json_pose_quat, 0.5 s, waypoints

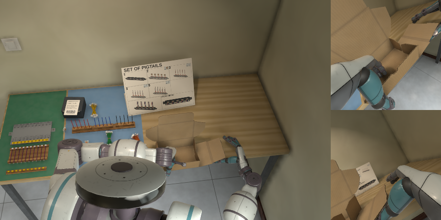R 746 -267 837, 27 90 -34, 93 -15 33, 119, tips 21 -14 152, 30 128 154, 6 131 154. L 570 -18 828, -11 -1 -99, -98 -14 11, 81, tips 21 -8 153, 30 -109 154, 5 -109 154. Base. Camera -302 -231 2403, 61 17 -78, 28 -96 1
{"right": {"position": [0.746, -0.267, 0.837], "rotation": [0.256, -0.560, -0.599, -0.512], "gripper": 0.119, "thumb": [0.021, -0.014, 0.152], "index": [0.030, 0.128, 0.154], "middle": [0.006, 0.131, 0.154]}, "left": {"position": [0.570, -0.018, 0.828], "rotation": [0.040, 0.754, -0.655, -0.036], "gripper": 0.081, "thumb": [0.021, -0.008, 0.153], "index": [0.030, -0.109, 0.154], "middle": [0.005, -0.109, 0.154]}, "base": [0.000, 0.000, 0.000]}

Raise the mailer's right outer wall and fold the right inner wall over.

{"right": {"position": [0.753, -0.235, 0.865], "rotation": [0.422, -0.581, -0.519, -0.464], "thumb": [0.022, -0.013, 0.152], "index": [0.030, 0.130, 0.154], "middle": [0.006, 0.130, 0.154]}, "left": {"position": [0.568, -0.018, 0.821], "rotation": [0.049, 0.752, -0.655, -0.047], "gripper": 0.080, "thumb": [0.021, -0.007, 0.153], "index": [0.030, -0.107, 0.156], "middle": [0.007, -0.109, 0.155]}}
